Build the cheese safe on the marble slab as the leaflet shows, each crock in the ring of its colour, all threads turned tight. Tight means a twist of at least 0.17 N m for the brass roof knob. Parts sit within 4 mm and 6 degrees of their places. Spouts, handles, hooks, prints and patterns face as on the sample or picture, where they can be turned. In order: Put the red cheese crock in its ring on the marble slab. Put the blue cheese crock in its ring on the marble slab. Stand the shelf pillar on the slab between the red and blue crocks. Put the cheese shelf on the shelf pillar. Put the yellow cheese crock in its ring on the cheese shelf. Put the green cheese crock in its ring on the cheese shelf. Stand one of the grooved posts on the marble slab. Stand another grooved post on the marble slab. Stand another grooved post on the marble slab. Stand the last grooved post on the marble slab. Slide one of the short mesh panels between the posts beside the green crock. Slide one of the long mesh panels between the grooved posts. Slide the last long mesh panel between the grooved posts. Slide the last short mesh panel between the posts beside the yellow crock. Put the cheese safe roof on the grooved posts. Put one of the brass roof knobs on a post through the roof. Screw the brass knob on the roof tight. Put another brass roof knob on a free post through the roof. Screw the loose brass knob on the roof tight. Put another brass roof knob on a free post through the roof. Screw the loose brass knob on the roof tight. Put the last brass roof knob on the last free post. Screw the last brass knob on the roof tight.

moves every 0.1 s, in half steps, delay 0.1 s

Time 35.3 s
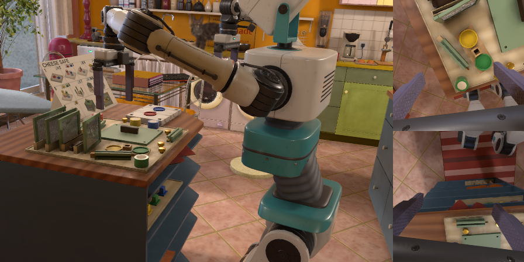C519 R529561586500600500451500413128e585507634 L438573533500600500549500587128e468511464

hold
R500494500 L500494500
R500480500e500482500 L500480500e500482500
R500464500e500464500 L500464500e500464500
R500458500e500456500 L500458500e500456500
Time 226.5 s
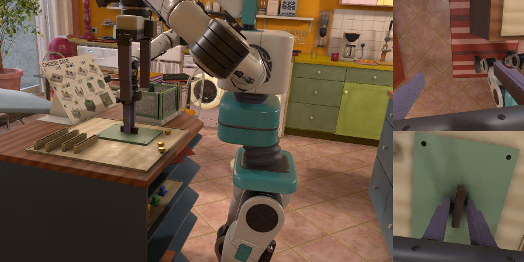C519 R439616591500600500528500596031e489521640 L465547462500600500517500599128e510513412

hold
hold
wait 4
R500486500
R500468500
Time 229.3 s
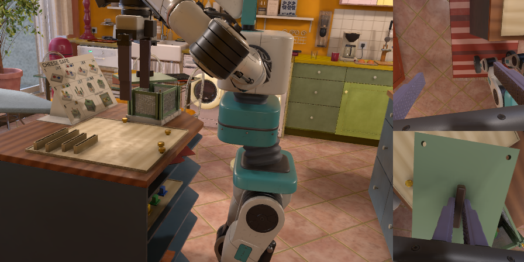C519 R450565634500600500442500581015e519508665 L465547462500600500517500599128e510513412

R517478562500462500500
R515480561500462500500
R514478563503462500500
R514480563503464500500
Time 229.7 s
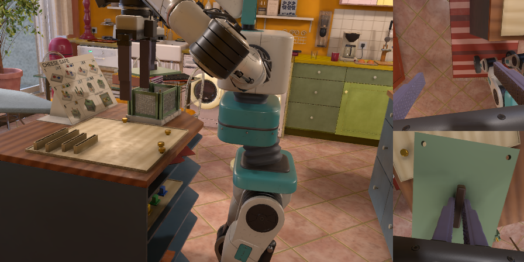C519 R453561648500600499421500561015e525509669 L465547462500600500517500599128e510513412

R515486558500466500500
R513498551500470500500
R508522538500478500500
R507546523501484498500
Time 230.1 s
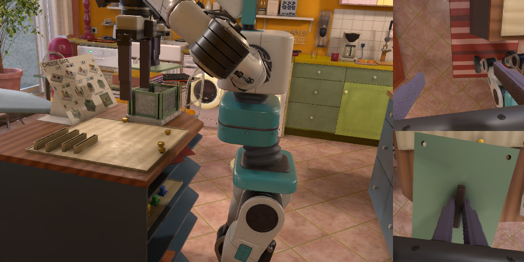C519 R456559661500600499408500540015e529512671 L465547462500600500517500599128e510513412

R504560511e511518509
R500564503e512514507
R500550500e508514506
R500530500
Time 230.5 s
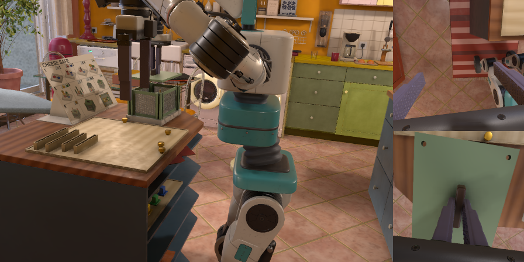C519 R457571663500600500406500535015e530515673 L465547462500600500517500599128e510513412

R500512500
hold
hold
hold
hold
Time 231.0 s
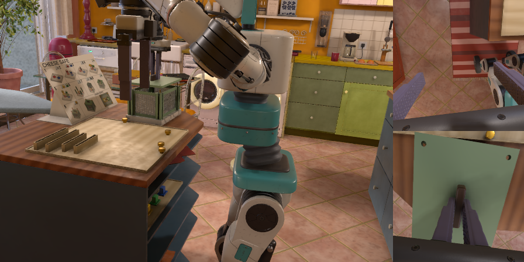C519 R457575663501600500406500535015e530516673 L465547462500600500517500599128e510513412

R498502499
R498506499500500503500
R501510498
R501510498
R500512500
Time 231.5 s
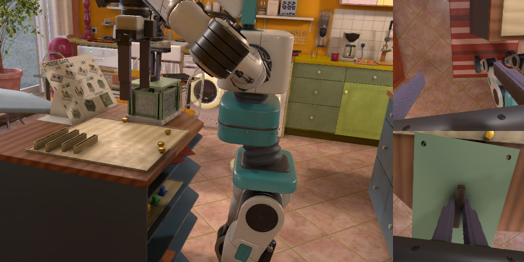C519 R457577663499600500406499535015e531517673 L465547462500600500517500599128e510513412

R500514500
R502516501
R502516501
R502514501498500499500
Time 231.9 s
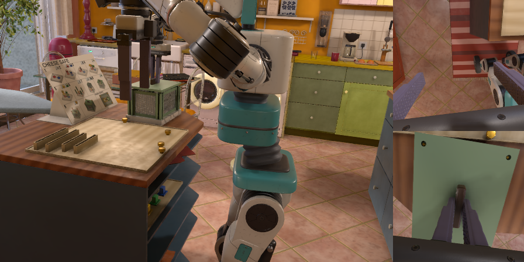C519 R457581663499600500406499535015e531519674 L465547462500600500517500599128e510513412

R500510500
R500506500
hold
R500506500500500500500
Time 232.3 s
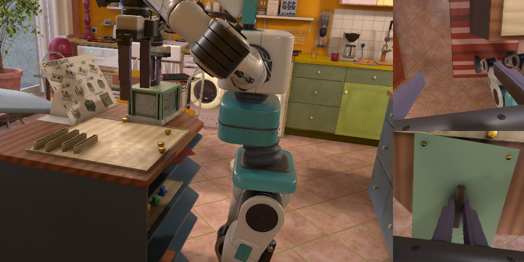C519 R457582663500600500406500535015e531519674 L465547462500600500517500599128e510513412

hold
hold
R500502500
R500500500500500500514
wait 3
R500498500
R500488500
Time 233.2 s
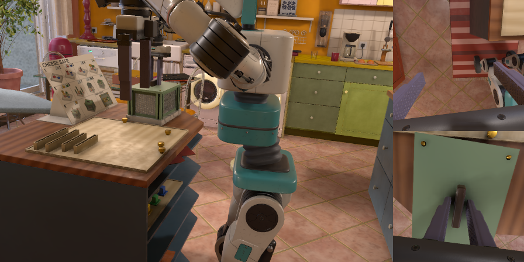C519 R457582663500600500406500535029e531519674 L465547462500600500517500599128e510513412

R500474500
R498456499500502500500
R498444499500504500500
R498448496500510500500
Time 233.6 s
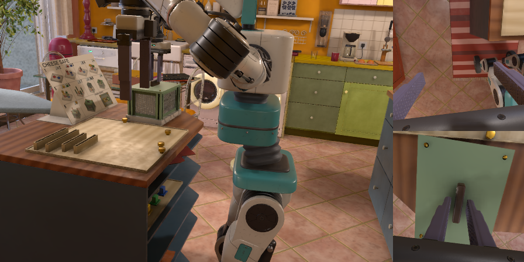C519 R457574663500600500407500536029e531516673 L465547462500600500517500599128e510513412

R493460492500518500500
R490478490500526500500
R489494488500534500500
R489504488500536500500e488490493
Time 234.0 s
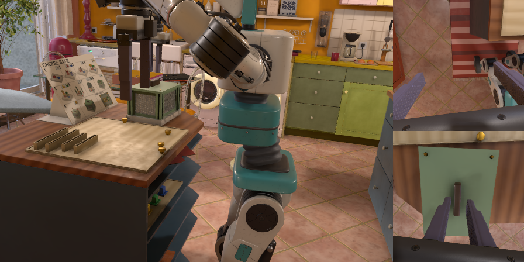C519 R455567661499600500414500551029e528514672 L465547462500600500517500599128e510513412

R487506487500536500512
R486504486500538500500
R487506487500538500500
R487506487500538500500
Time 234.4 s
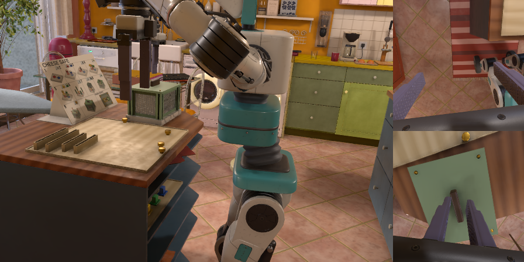C519 R452568658500600500432500573040e525512670 L465547462500600500517500599128e510513412

R487506487500538500500
R487506487500536500500
R488506486500536500500
R487506484500538500500
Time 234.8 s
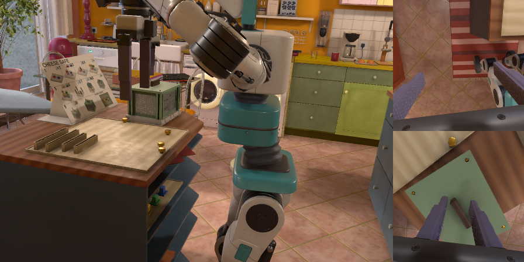C519 R450569656500600500453500588041e523512669 L465547462500600500517500599128e510513412

R487506487500538500500
R487504487500536500500e489492491
R487504487499536502500e491490492
R487504487499538502500
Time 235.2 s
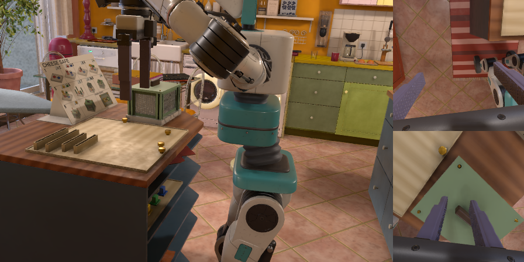C519 R447571652500600500480500598041e520511667 L465547462500600500517500599128e510513412

R487506487500538500500
R486506486500538500500
R486506486500536500500
R488506486500536500500
